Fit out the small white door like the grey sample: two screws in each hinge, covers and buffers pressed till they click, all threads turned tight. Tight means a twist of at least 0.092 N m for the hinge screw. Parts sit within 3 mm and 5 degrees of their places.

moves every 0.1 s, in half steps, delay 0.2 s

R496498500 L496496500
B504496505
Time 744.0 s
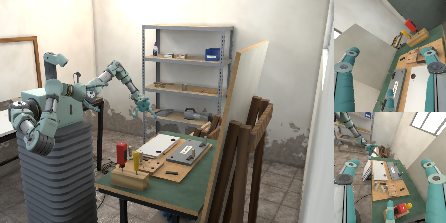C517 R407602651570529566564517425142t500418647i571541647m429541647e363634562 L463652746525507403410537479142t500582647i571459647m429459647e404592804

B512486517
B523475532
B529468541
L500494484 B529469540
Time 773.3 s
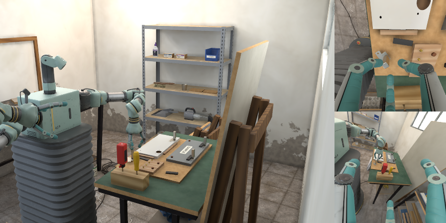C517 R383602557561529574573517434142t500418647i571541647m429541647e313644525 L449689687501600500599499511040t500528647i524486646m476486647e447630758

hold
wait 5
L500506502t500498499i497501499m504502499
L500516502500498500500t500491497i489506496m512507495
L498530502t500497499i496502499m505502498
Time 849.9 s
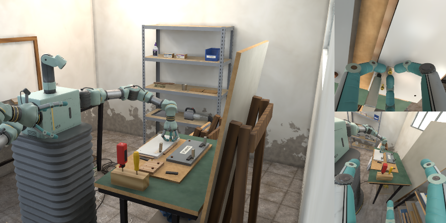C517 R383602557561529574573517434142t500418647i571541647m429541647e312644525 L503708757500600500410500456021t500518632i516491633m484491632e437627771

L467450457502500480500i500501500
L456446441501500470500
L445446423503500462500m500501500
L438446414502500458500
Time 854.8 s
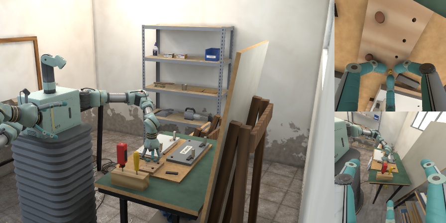C517 R383602557561529574573517434142t500418647i571541647m429541647e312644525 L476710680500600500410500456017t500516632i514492632m485492632e454630744

Li496502501m504502501
Lt500496501
Lt500496501i496502501m504502501
Lt500500499i499501499m501500499
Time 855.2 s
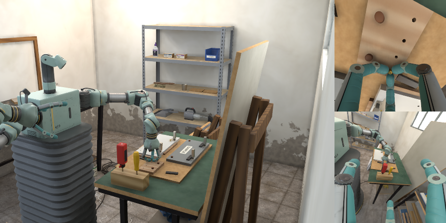C517 R383602557561529574573517434142t500418647i571541647m429541647e312644525 L475710680500600500410500456007t500512632i510494632m489494632e454630744

Li499501498m502501498
Li499501498
Lm501501499
hold
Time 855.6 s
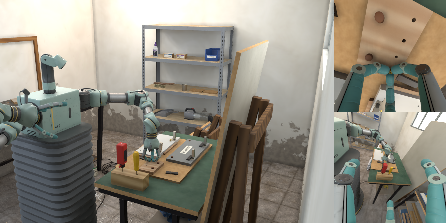C517 R383602556561529574573517434142t500418647i571541647m429541647e312644525 L475710680500600500410500456006t500512632i509495632m490494632e454630744

hold
L498494502
L498488502
L500482502
L500480502
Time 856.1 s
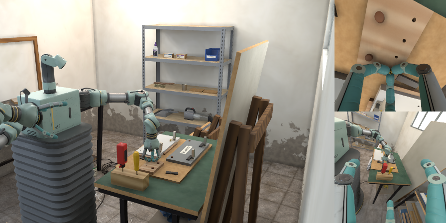C517 R383602557561529574573517434142t500418647i571541647m429541647e312644525 L475710680500600500410500456006t500512632i509495632m490495632e454630744

L499482506
L498484514
L494486531
L491484549
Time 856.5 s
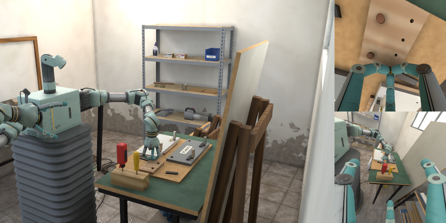C517 R383602557561529574573517434142t500418647i571541647m429541647e312644525 L475707681500600500410500456006t500512632i509495632m490495632e453628745

L489484573
L488484587
L497490593t500499500
L509496587
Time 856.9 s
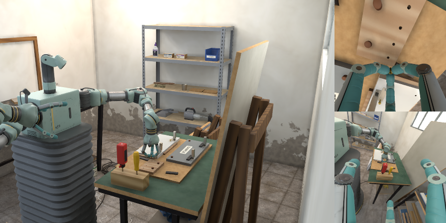C517 R383602556561529574573517434142t500418647i571541647m429541647e312644525 L474705690500600500410500456006t500512632i509495632m490495632e449626755

L524504571
L531508554
L528510534
L521508518
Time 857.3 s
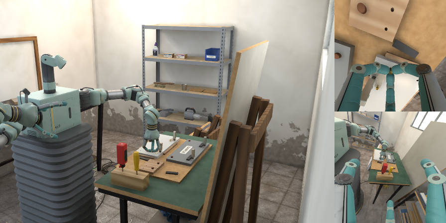C517 R383602557561529574573517434142t500418647i571541647m429541647e312644525 L476705704500600500410500456006t500512632i509495632m490495632e443626764

hold
hold
hold
hold
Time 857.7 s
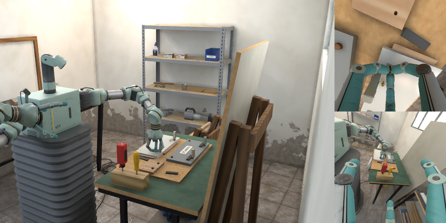C517 R383602557561529574573517434142t500418647i571541647m429541647e312644525 L480707707500600500410500456006t500512632i509495632m490495632e443626764

Lm500501500
hold
hold
Lm501500499
L496496499i500501500
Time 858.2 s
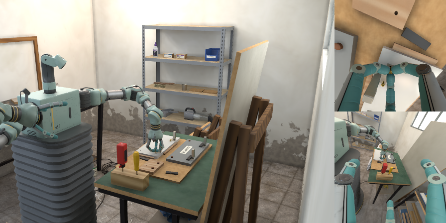C517 R383602557561529574573517434142t500418647i571541647m429541647e312644525 L480706707500600500410500456006t500512632i509495632m490495632e443626764

hold
hold
L500498502
hold
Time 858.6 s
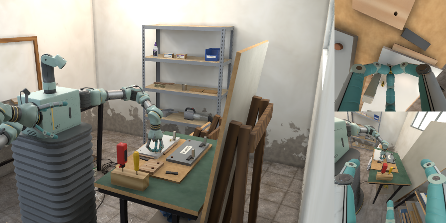C517 R383602557561529574573517434142t500418647i571541647m429541647e312644525 L480706707500600500410500456007t500512632i510495632m490495632e443626764

hold
hold
Li499500499
Lt500499499
hold
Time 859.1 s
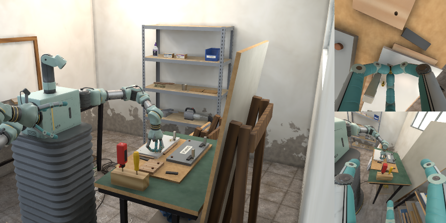C517 R383602557561529574573517434142t500418647i571541647m429541647e312644525 L480706707500600500410500456007t500512632i510495632m490495632e443626764

Li499500500
hold
hold
hold
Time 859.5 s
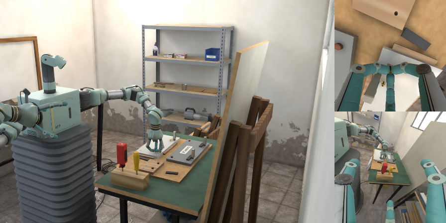C517 R383602557561529574573517434142t500418647i571541647m429541647e312644525 L480706707500600500410500456007t500512632i510495632m490495632e443626764

hold
hold
Li499501499
L500500500
L500502500
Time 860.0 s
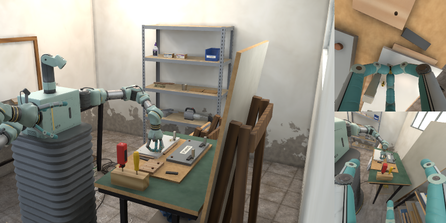C517 R383602557561529574573517434142t500418647i571541647m429541647e312644525 L480706707500600500410500456007t500512632i510495632m490495632e443626764

L500504500
hold
hold
L498500502
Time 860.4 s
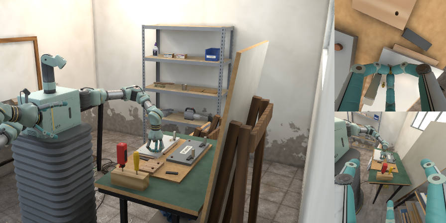C517 R383602557561529574573517434142t500418647i571541647m429541647e312644525 L480707707500600500410500456006t500512632i509495632m490495632e443627763

hold
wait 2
L500498500
L502500500
hold
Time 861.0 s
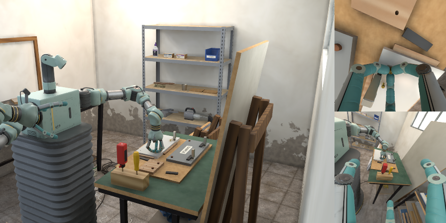C517 R383602557561529574573517434142t500418647i571541647m429541647e312644525 L480708707500600500410500456006t500512632i509495632m490495632e443627763

L500500502
L498500502
hold
hold
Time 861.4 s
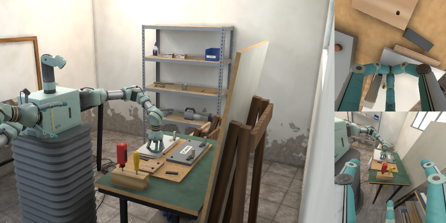C517 R383602557561529574573517434142t500418647i571541647m429541647e312644525 L480708707500600500410500456006t500512632i509495632m490495632e443627763

hold
hold
hold
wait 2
L498496502
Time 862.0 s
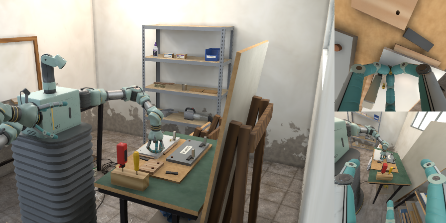C517 R383602557561529574573517434142t500418647i571541647m429541647e312644525 L480708707500600500410500456006t500512632i509495632m490495632e443627763

L498494502
L498492502
L500490502
hold
hold
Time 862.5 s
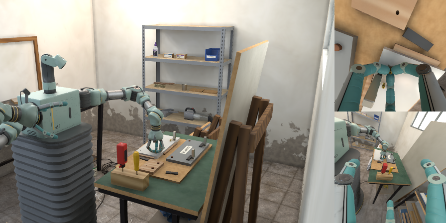C517 R383602557561529574573517434142t500418647i571541647m429541647e312644525 L480708707500600500410500456006t500512632i509495632m490495632e443627763

L498496502
hold
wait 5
L498498500
L498500500
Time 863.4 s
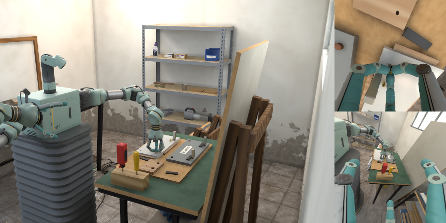C517 R383602557561529574573517434142t500418647i571541647m429541647e312644525 L480707707500600500410500456006t500512632i509495632m490495632e443627764

L498502500
L498502502
L498502502
hold
hold
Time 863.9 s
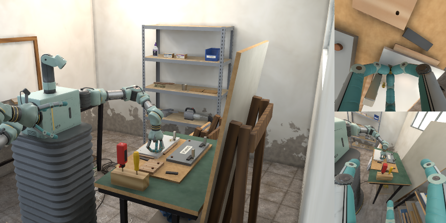C517 R383602557561529574573517434142t500418647i571541647m429541647e312644525 L480707707500600500410500456006t500512632i509495632m490495632e443627763

hold
L498500502
L496502501
hold
L498500502i498500499m500501500
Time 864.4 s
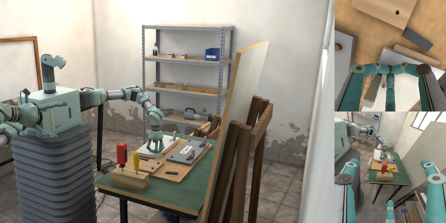C517 R383602557561529574573517434142t500418647i571541647m429541647e312644525 L480708707500600500410500456006t500512632i509495632m490495632e443627763

hold
hold
Li499500500
hold
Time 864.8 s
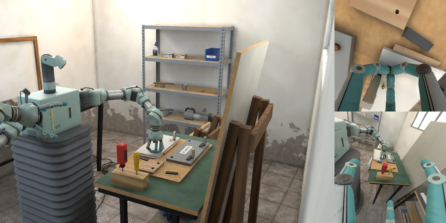C517 R383602557561529574573517434142t500418647i571541647m429541647e312644525 L480708707500600500410500456006t500512632i509495632m490495632e443627763

hold
L498500500
hold
L498502502
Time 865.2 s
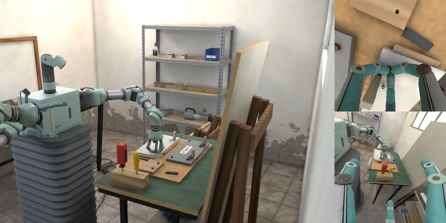C517 R383602557561529574573517434142t500418647i571541647m429541647e312644525 L480708707500600500410500456007t500512632i509494632m489495632e443627763

L498500502
L496500501
Li500501500m501500500
hold
Lt500501500i501500500m499500500
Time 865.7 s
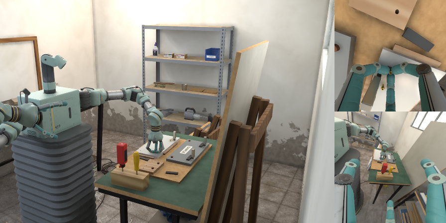C517 R383602557561529574573517434142t500418647i571541647m429541647e312644525 L480709707500600500410500456007t500512631i509494632m489495632e443627763

Lt500503500i502499500m498499500
Lt500504500i503498500m496498500
Lt500505500i504497500m496498500
Lt500504501i505497500m496497500
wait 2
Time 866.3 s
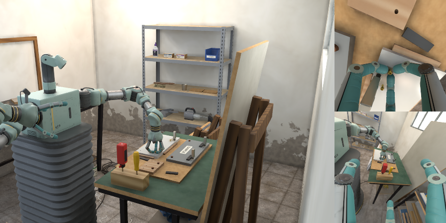C517 R383602557561529574573517434142t500418647i571541647m429541647e312644525 L480709707500600500410500456016t500517632i513492632m485493632e443627763

hold
Lt500501500
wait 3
L500496502t500504500i504498500m496497500
L498490500t500513501i511494500m489493500
L495480495t500515505i518490509m482489509
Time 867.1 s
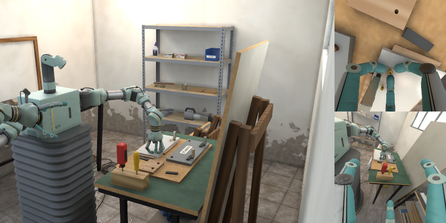C517 R383602557561529574573517434142t500418647i571541647m429541647e312644525 L480709707500600500410500456022t500519632i516490632m483491632e443627763

L489466482t500520512i520489513m481489513
L482452466498502498500t500526512i522488511m477486512
L475440447495506493500t500524509i519489507m482489507e513474486
L467434435494510487500
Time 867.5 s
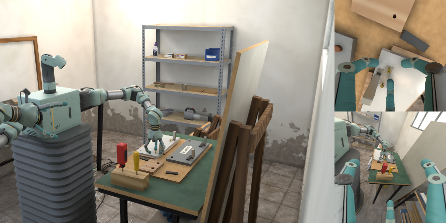C517 R383602557561529574573517434142t500418647i571541647m429541647e312644525 L479704704500600500410500456070t500542643i537478644m462478644e444626763

L465432426491516480500i507496501
L463436424491520474500m498499500
L465440425490522468500
L467442427490524466500
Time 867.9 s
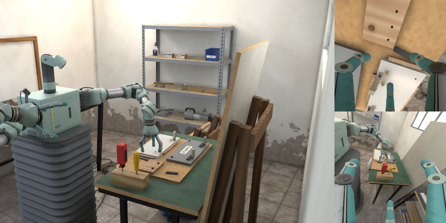C517 R383602557561529574573517434142t500418647i571541647m429541647e312644525 L473693692511599495407508464099t500558647i550471647m451471647e445621761

L466442429490526464500
L466442429490526464500
L466442429493526462500
L467442427494524464500
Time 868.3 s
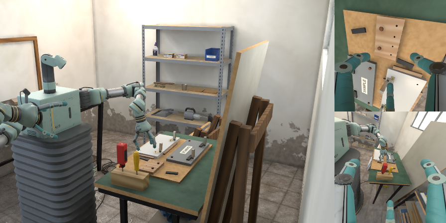C517 R383602557561529574573517434142t500418647i571541647m429541647e312644525 L468683679530594486407527477100t500558647i550471647m450471647e448618757

L467442427497524469500
L467442427502522478500
L467444427508524489500
L467446427516524503500
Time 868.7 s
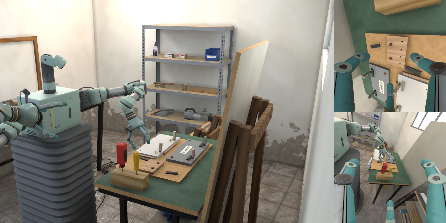C517 R383602557561529574573517434142t500418647i571541647m429541647e312644525 L463673665545587479411544489100t500558647i550471647m450471647e453613746

L462450428520524516500
L458452427524524525500
L452454428523524529500
L450456428523524531500
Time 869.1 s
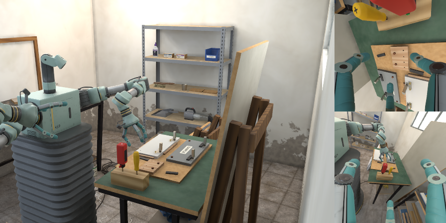C517 R383602556561529574573517434142t500418647i571541647m429541647e312644525 L457665652538591482408539507100t500558647i550471647m450471647e456604729

L448458428521526530500
L448460428521526530500
L451464432519526530500
L455470437515522529500
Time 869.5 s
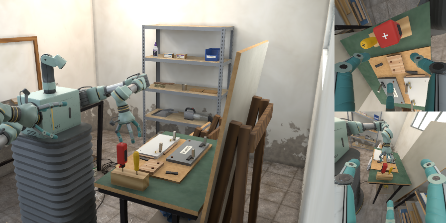C517 R383602556561529574573517434142t500418647i571541647m429541647e312644525 L447658639518598492405520526100t500558647i550471647m450471647e457596712

L464480451512518525500
L472492464509514518500
L483500481504510511500
L491506492
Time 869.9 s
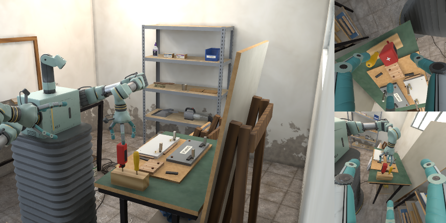C517 R383602556561529574573517434142t500418647i571541647m429541647e312644525 L440654629502600499408502538100t500558647i550471647m450471647e455594699

hold
hold
hold
hold
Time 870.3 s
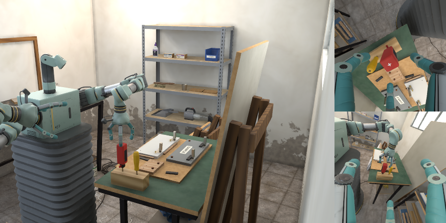C517 R383602557561529574573517434142t500418647i571541647m429541647e312644525 L439655628500600500408500540100t500558647i550471647m450471647e455595697

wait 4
L499498504t500501500i501499500m498499500
Lt500507501i506496501m493497501
L499498504t500515501i513492501m486492501
Lt500518501i518490500m482490500
Lt500516499i515492499m485491499
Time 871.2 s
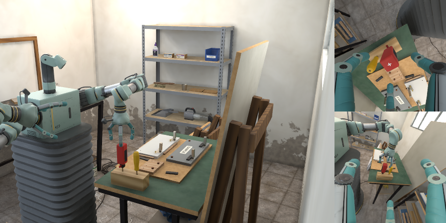C517 R383602556561529574573517434142t500418647i571541647m429541647e312644525 L439655628500600500408500540114t500565648i556467648m444468648e455595697

Lt500511499
hold
Lt500502499
hold
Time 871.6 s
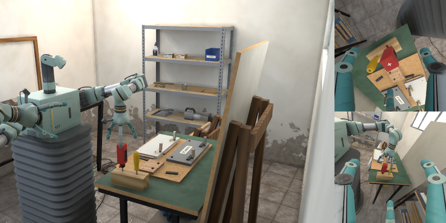C517 R383602556561529574573517434142t500418647i571541647m429541647e312644525 L439655628500600500408500540142t500582647i571459647m429459647e455595697

L499500504t500491500i492504500m508505500
L499508504500498500500t500487500i489506500m511506500
L501520504500496500500t500488500
L502534502t500491499i491505499m508505499
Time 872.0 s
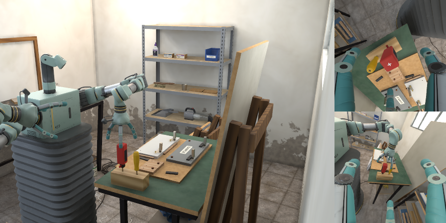C517 R383602556561529574573517434142t500418647i571541647m429541647e312644525 L439656628500600500408500540133t500575647i564463647m436463647e455595697

L502546502500496500500t500494500i490506500m509505500
L500554502t500496500i490506500m509506500
L497558504t500495500i489506500m510506500
L498560502t500494500i490506500m510506500
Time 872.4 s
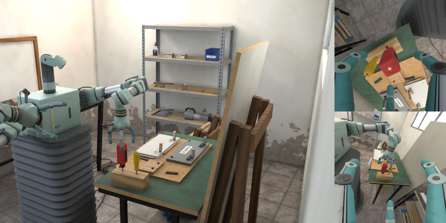C517 R383602556561529574573517434142t500418647i571541647m429541647e312644525 L440663628500600500407500538110t500565647i553470647m446469647e457600697

L497560504t500492500i490506500m510505500
L499558504t500492500i490506500m510506500
L499552504t500491500i495503500m510506500
L500546502t500491500i496502500m504503500
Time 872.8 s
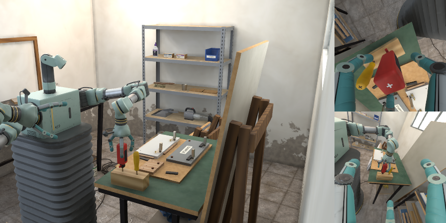C517 R383602556561529574573517434142t500418647i571541647m429541647e312644525 L439674628500600500407500538086t500557647i541476647m457475647e458607696

L500536502t500491500i496502500m504502500
L498524502t500490500i497502500
L499512504t500495499i491505498m510506498
Lt500498500i499501500m501501500
